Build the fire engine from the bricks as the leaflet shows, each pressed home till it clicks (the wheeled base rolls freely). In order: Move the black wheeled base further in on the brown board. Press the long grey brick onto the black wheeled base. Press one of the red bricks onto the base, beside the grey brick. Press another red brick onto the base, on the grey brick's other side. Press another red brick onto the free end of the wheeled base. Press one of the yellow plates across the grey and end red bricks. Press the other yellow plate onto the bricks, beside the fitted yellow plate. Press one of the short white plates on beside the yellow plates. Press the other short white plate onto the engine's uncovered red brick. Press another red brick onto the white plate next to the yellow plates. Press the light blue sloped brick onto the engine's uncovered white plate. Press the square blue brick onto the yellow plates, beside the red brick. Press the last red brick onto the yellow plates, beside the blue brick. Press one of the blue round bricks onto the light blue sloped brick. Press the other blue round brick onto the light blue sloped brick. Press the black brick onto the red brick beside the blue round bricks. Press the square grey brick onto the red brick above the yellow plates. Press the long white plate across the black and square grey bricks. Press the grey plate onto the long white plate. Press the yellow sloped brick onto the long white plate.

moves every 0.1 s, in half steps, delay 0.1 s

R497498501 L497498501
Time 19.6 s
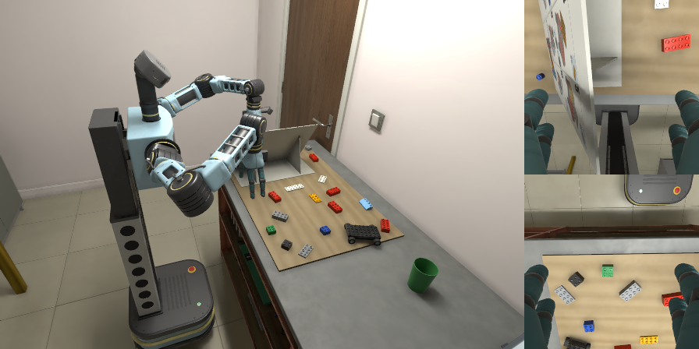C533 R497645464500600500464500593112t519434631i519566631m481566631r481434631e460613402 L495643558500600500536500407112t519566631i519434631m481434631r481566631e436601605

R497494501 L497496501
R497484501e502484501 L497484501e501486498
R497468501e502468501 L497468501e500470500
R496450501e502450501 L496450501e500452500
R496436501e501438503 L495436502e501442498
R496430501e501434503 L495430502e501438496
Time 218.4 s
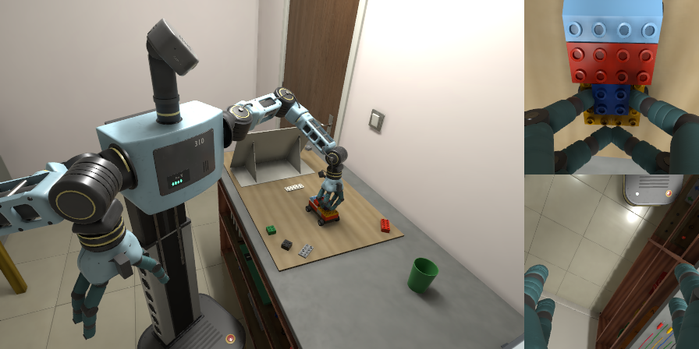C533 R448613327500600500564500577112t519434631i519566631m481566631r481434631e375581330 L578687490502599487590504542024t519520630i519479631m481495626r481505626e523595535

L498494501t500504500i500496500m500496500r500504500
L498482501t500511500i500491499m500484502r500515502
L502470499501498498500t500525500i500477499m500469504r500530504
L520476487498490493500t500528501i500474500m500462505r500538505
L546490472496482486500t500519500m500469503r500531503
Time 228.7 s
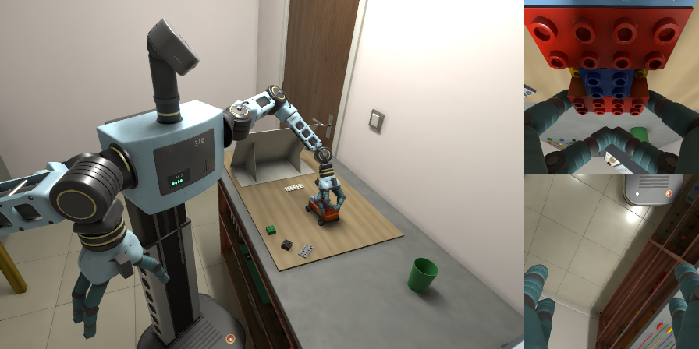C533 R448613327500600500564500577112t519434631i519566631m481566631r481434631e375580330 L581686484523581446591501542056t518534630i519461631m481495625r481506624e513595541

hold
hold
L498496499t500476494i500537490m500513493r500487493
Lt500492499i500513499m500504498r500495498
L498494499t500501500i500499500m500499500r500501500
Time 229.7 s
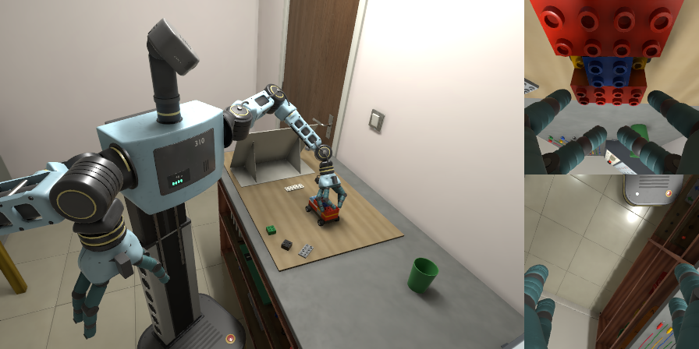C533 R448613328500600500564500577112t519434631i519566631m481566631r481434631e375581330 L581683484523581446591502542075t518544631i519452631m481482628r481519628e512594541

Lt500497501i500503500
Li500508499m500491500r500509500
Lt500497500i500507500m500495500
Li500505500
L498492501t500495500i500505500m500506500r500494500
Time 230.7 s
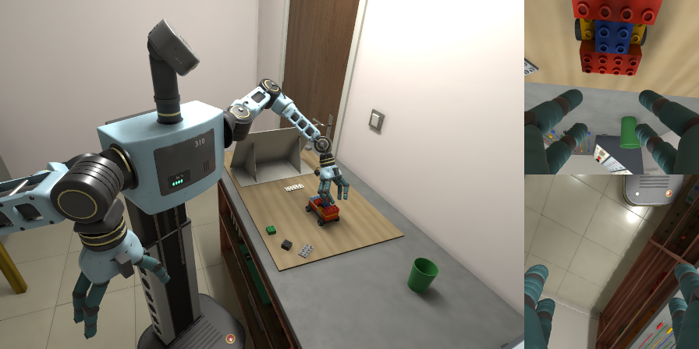C533 R448613328500600500564500577112t519434631i519566631m481566631r481434631e375581330 L581673484527582450587501549051t518533631i519466631m481468631r481532631e507589543

L497330495514442510500t500499500i500502500m500501500r500499500e456438502
L499326496513440512500t500494499i500506499m500508499r500492499
L499326498511438512500t500499500i500501500m500501500r500499500
L498336499511438514500t500494498i500508498m500508498r500492498
L498350499509440513500t500501500i500500501m500498500r500502500
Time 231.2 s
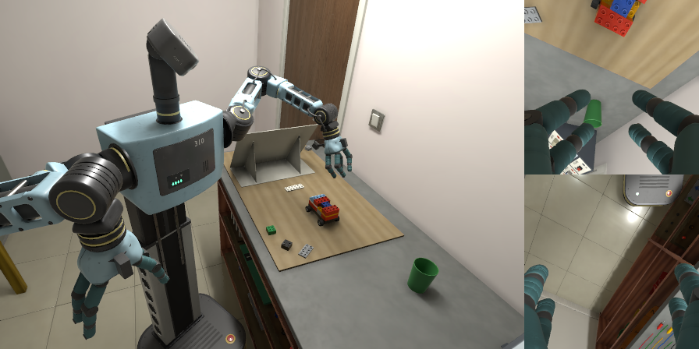C533 R448613327500600500564500577112t519434631i519566631m481566631r481434631e375581329 L581641484536589471562500578037t518526631i519473631m481475631r481525631e499577543

L496374499507448512500i500499500
L497400497503458511500t500502501i500498501e531494488
L497436497502472509500
hold
hold
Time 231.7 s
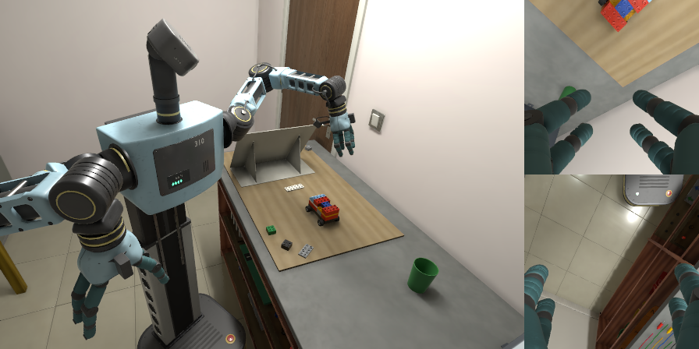C533 R448613327500600500564500577112t519434631i519566631m481566631r481434631e375581330 L581617484536592488533499594037t518527631i519473631m481474631r481526631e503573541

hold
hold
hold
B500500501
B498501506
B495502517
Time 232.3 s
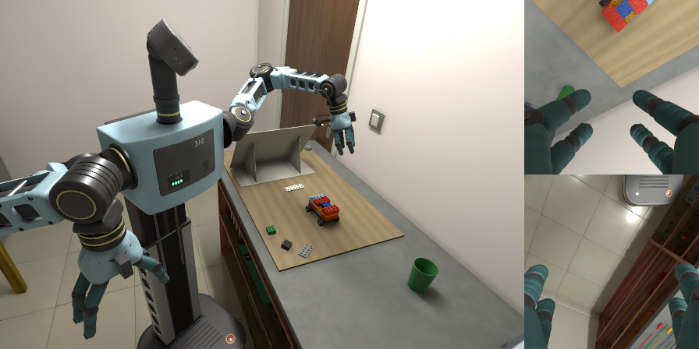C533 R448613327500600500564500577112t519434631i519566631m481566631r481434631e375581329 L581616484535593489531500595037t518527631i519473631m481473631r481527631e504574541

B491503531
B488504543
B485505554
B482506563
B480506571
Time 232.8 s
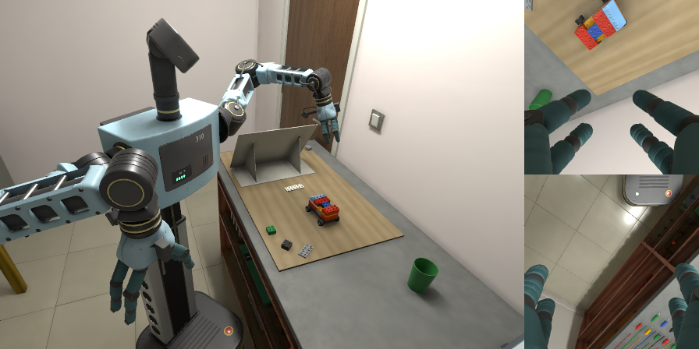C533 R459613334500600500554500584112t519434631i519566631m481566631r481434631e386581328 L572616506537593493519500598037t518527631i519473631m481473631r481527631e489573553

B478506576
B477507579
B477507580
B477507579
B478506576
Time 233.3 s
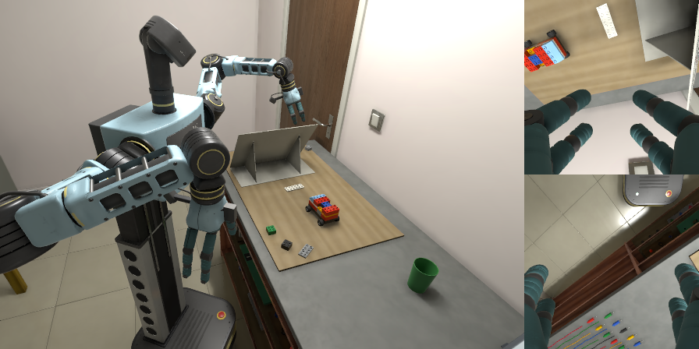C533 R483613358500600500527500596112t519434631i519566631m481566631r481434631e413581329 L539616555537593504489500599037t518527631i519473631m481473631r481527631e451574574

B480506571
B482505564
B485505554
B488504543
B491503531
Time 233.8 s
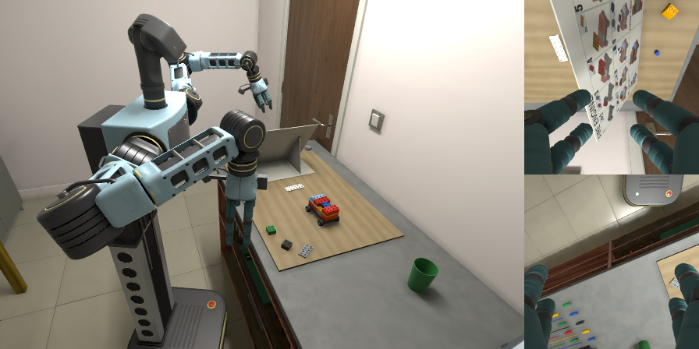C533 R495613380500600500504500600112t519434631i519566631m481566631r481434631e435581336 L505616585535593512466500594037t518527631i519473631m481473631r481527631e413574583

B495502518
hold
hold
hold
hold
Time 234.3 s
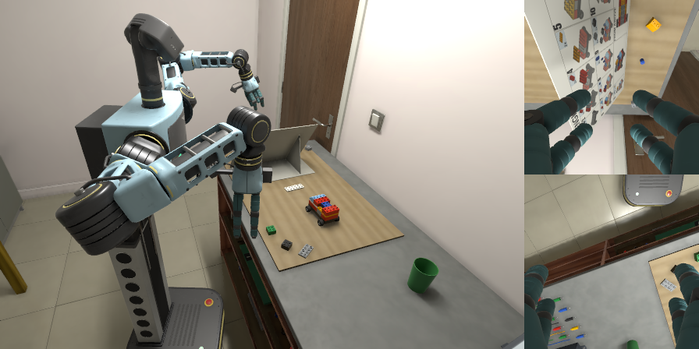C533 R497613384500600500499500600112t519434631i519566631m481566631r481434631e440581339 L498616590534593514462500593037t518527631i519473631m481473631r481527631e403574584

hold
hold
L506526516
L519556533
L535592553
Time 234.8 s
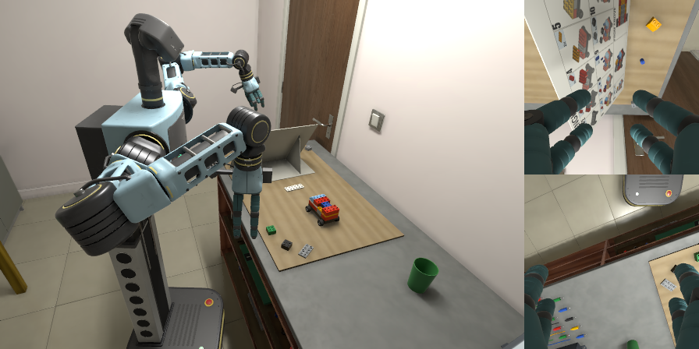C533 R497613384500600500499500600112t519434631i519566631m481566631r481434631e440581339 L498618591534593514462500593037t518527631i519473631m481473631r481527631e403574584

L544616567
L548630576
L550640582
L550642582
L551644584
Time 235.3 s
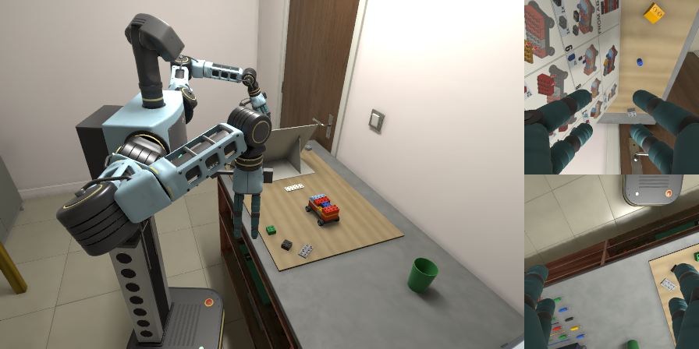C533 R497613385500600500499500600112t519434631i519566631m481566631r481434631e440581339 L508641604534593513462500593037t518527631i519473631m481473631r481527631e412578588

L551644584502502499500
L551646584
L551646584
L550644582503500498500
L545636576
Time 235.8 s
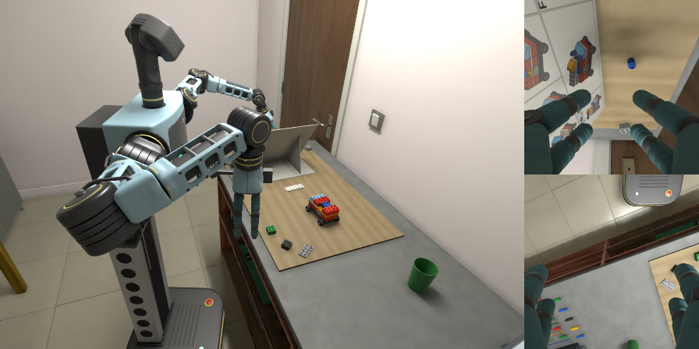C533 R497613385500600500499500600112t519434631i519566631m481566631r481434631e440581339 L519669621534593512464501593037t518527631i519473631m481473631r481527631e428593592

L540626564
L529606548
L519586533
L509556518
hold
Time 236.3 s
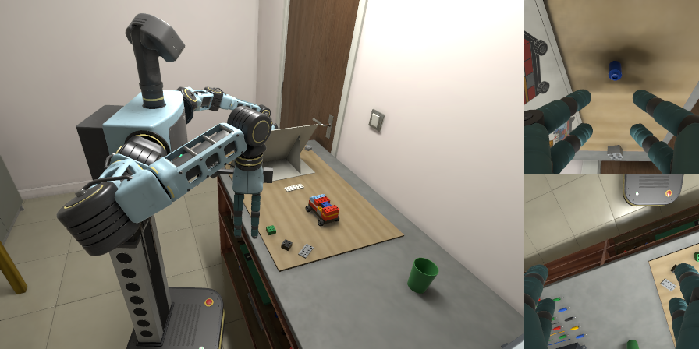C533 R497613385500600500499500600112t519434631i519566631m481566631r481434631e440581339 L525691632535593513464501593037t518527631i519473631m481473631r481527631e444611587

hold
hold
hold
hold
L497516499t500495500i500505500m500505500r500496500
L496532501
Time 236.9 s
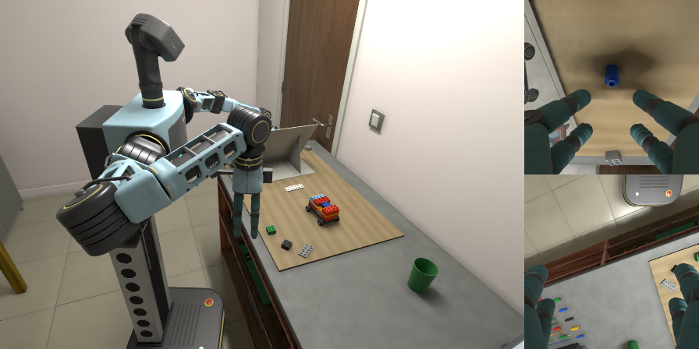C533 R497613385500600500499500600112t519434631i519566631m481566631r481434631e440581339 L526693633535593514463500593037t518527631i519473631m481473631r481527631e447614586

L496538501t500495500i500506500
L496532498t500496500i500504500m500505500r500496500
L498518497t500499500i500501500m500501500r500499500
L498508497t500495499i500508498m500507499r500493499
Lt500499500i500501500m500501500r500498500
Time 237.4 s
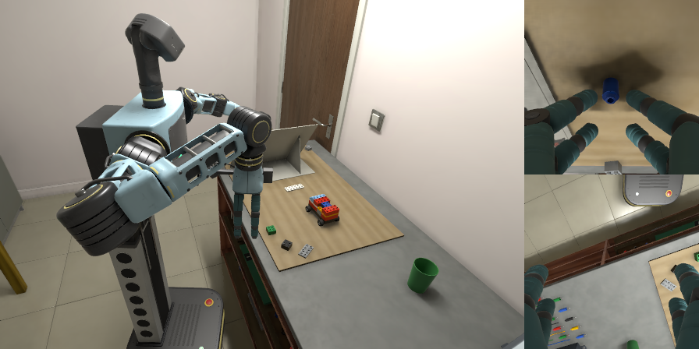C533 R497613385500600500499500600112t519434631i519566631m481566631r481434631e440581339 L526699633535593514463500593025t518520631i519479631m481479631r481522631e449618584

Lt500495499i500507498m500506498r500494499
Lt500501501i500498501m500499501r500500501
hold
Lt500502500
Lt500494500i500504500m500504500r500496500
Lt500494500m500506500r500495500
Lt500495500i500506500r500495500
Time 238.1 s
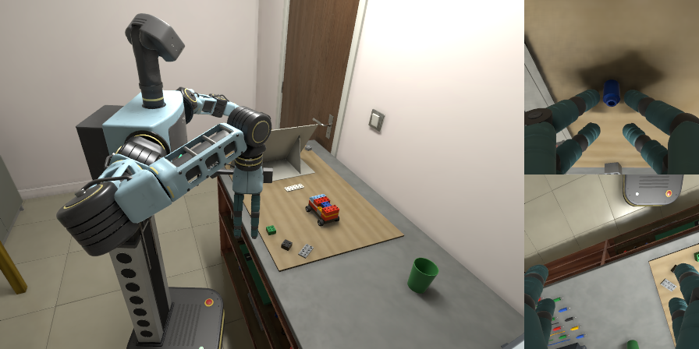C533 R497613385500600500499500600112t519434631i519566631m481566631r481434631e440581339 L526700633535593514463500593021t518519631i519481631m481481631r481519631e449618584

Lt500494500i500505500m500505500r500495500
Lt500499500i500500499m500505500r500495500
Li500500499m500505500r500495500
Li500500499m500505500r500495500
L499492498t500500499m500505500r500495500
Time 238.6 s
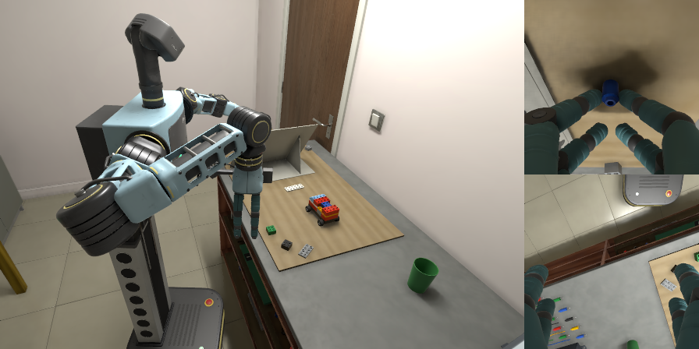C533 R497613385500600500499500600112t519434631i519566631m481566631r481434631e440581339 L526700633535593514463500593013t518514632i519484631m481489631r481511631e449618584

L499482498m500505500r500495500
L497464499t500496499i500503499m500503499r500498499
L497448499t500491497i500511496m500509495r500491495
L497426499499504498500t500487495i500518493m500516491r500485491
L497404499499506498500t500487494i500521491m500518490r500482490
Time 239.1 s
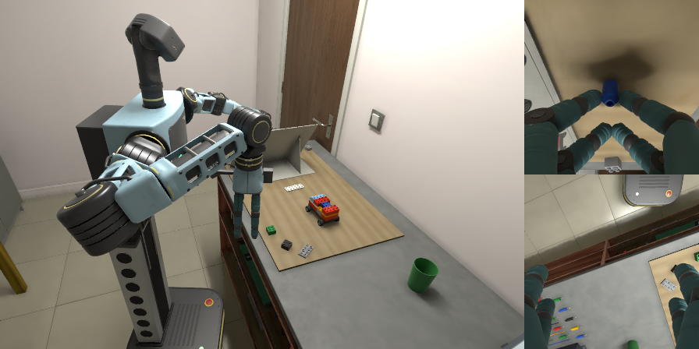C533 R497613385500600500499500600112t519434631i519566631m481566631r481434631e440581339 L526696633535593514463500593012t518512631i519484631m481494631r481507631e448616585

L497376499500510500500
L497354499500512500500t500488495
L496338498500514500500
L496330498500514500500
L496326498500514500500
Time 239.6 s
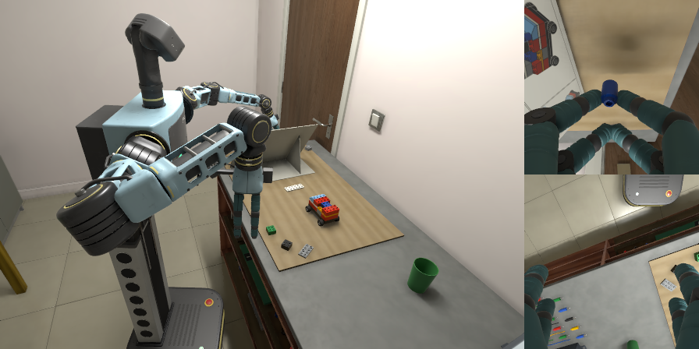C533 R497613385500600500499500600112t519434631i519566631m481566631r481434631e440581339 L526673633536593512469500595010t518511630i519485631m481495630r481506630e441605590

L497326499500514500500
L498326497500514500500
L501330487498514501500
L512344461497514499500
L526364427498514501500
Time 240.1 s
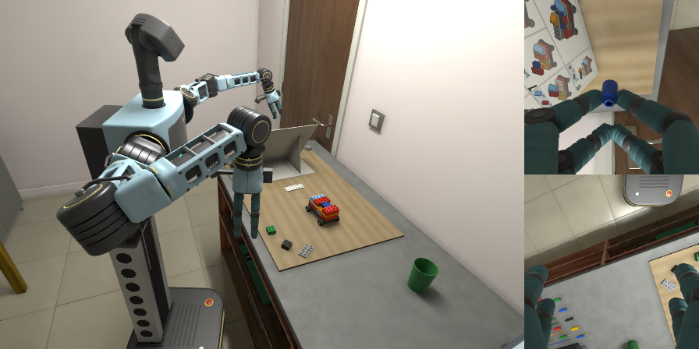C533 R497613385500600500499500600112t519434631i519566631m481566631r481434631e440581339 L526639632537593509478500598010t518511630i519485631m481495630r481506630e439598590

L542404390500514500500e530492494
L553440364500514500500e527496494
L560470348500514500500
L564488340499516498500
L565496337499516498500
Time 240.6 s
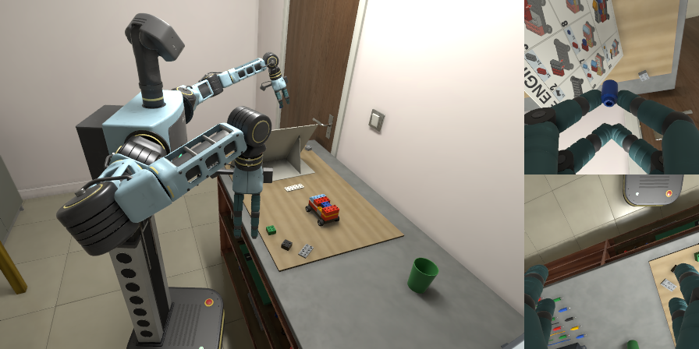C533 R497613385500600500499500600112t519434631i519566631m481566631r481434631e440581339 L534621613537593506487499599010t518511630i519485631m481495630r481506630e445597589

L565498337497516499500
L565498337498516501500
L565498337498514501500
L565498337500514500500
L563498338499514498500
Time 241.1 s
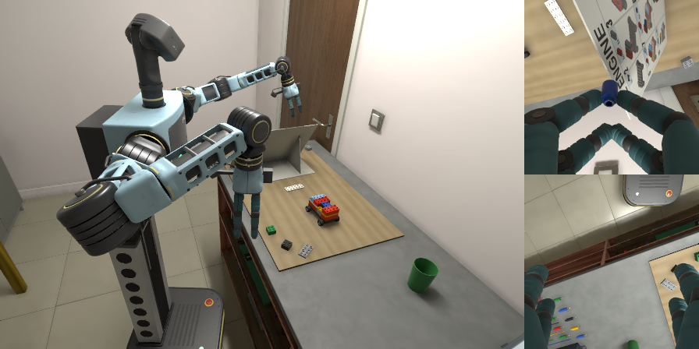C533 R497613385500600500499500600112t519434631i519566631m481566631r481434631e440581339 L547621582537593502497500600010t518511630i519485631m481495630r481506630e456600585

L563498338499516498500
L562498341499516498500
L562498341499514498500
L562498341499514498500
L562498341499514498500
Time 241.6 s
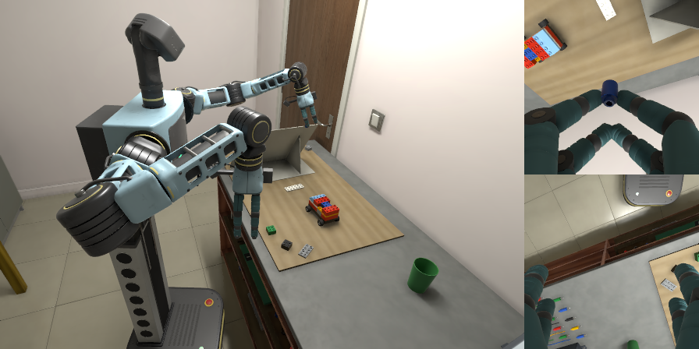C533 R497613384500600500499500600112t519434631i519566631m481566631r481434631e440581339 L560621551537593498506500600010t518511630i519485631m481495630r481506630e473601573

L562500341499514498500t500489495i500521490
L562512344499514498500
L557530351499514498500
L548570377499516498500
L536608409501514497500
